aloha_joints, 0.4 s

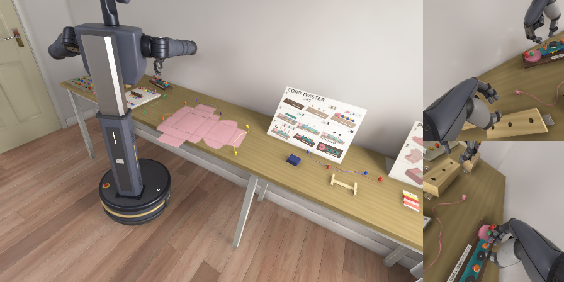R joints 80 28 -97 78 79 -48 10, 615 -73 98, -10 -9 -99, 71 69 -14, 17, tips 15 31 125, 24 63 126, 6 63 125, -10 40 66, -21 39 59. L joints 53 51 -61 109 46 -66 40, 560 199 133, 0 -1 -100, -97 26 0, 22, tips 15 -28 124, 24 -65 125, 7 -65 125, -10 -40 66, -22 -39 60. Torso joints 731. Base. Camera -1143 -526 723, 81 -2 -59, 3 -100 8
[0.923, 0.888, -1.067, 1.896, 0.795, -1.146, 0.694, 0.23, 0.015, -0.028, 0.124, 0.024, -0.065, 0.125, 0.007, -0.065, 0.125, -0.010, -0.040, 0.066, -0.022, -0.039, 0.060, 1.397, 0.483, -1.688, 1.359, 1.376, -0.842, 0.167, 0.17, 0.015, 0.031, 0.125, 0.024, 0.063, 0.126, 0.006, 0.063, 0.125, -0.010, 0.040, 0.066, -0.021, 0.039, 0.059, 0.731, 0.000, 0.000, 0.000]

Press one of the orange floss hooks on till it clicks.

[0.924, 0.886, -1.067, 1.895, 0.795, -1.147, 0.694, 0.23, 0.015, -0.028, 0.124, 0.024, -0.065, 0.125, 0.007, -0.065, 0.125, -0.010, -0.040, 0.065, -0.021, -0.039, 0.060, 1.394, 0.512, -1.702, 1.421, 1.302, -0.841, 0.296, 0.18, 0.015, 0.031, 0.125, 0.023, 0.063, 0.126, 0.006, 0.063, 0.125, -0.010, 0.040, 0.067, -0.021, 0.039, 0.059, 0.731, 0.000, 0.000, 0.000]
